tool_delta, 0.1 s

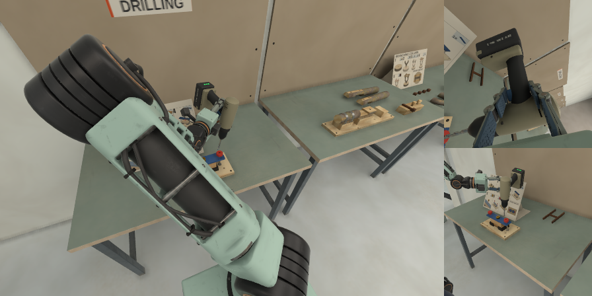R -7 440 655, 34 17 92, 31 -95 5, 54. Base. Head -21 46. Camera 779, 0 72 69, 100 0 0

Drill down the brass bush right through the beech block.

R536492469486503492472 B500500500
